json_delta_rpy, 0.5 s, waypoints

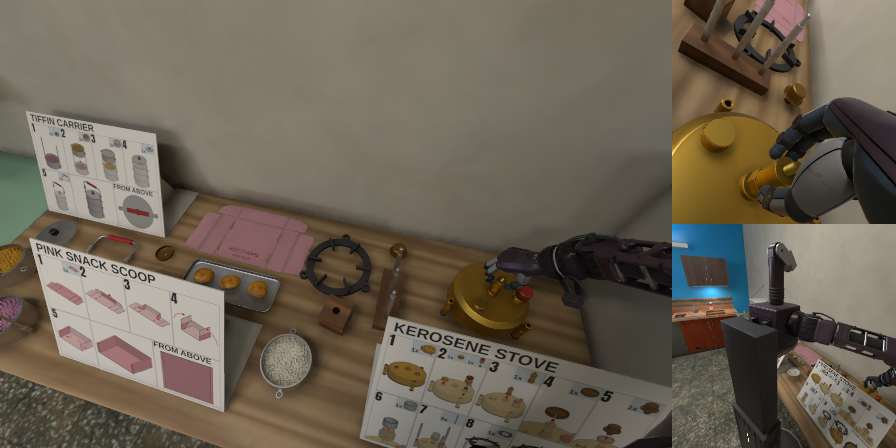R 425 -400 129, 0 0 -100, 64 77 0, 22, tips 12 22 104, 20 57 105, 6 57 105, -8 33 55, -18 33 50. Base. Camera 126 -10 758, 62 -5 -78, -8 -100 0

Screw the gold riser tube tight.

{"arm": {"position": {"x": -0.3, "y": 0.3, "z": -0.6}, "rotation": {"roll": 0.3, "pitch": 0.2, "yaw": 18.4}, "grip": 0.00, "thumb": {"thumb_x": 0.1, "thumb_y": 3.4, "thumb_z": 0.1}, "index": {"index_x": 0.0, "index_y": -6.7, "index_z": 0.1}, "middle": {"middle_x": 0.0, "middle_y": -6.8, "middle_z": -0.3}, "ring": {"ring_x": 0.0, "ring_y": 0.1, "ring_z": -0.4}, "little": {"little_x": -0.2, "little_y": 0.4, "little_z": 0.0}}, "base": {"forward": -0.1, "left": -0.4, "turn_left": 0.0}}
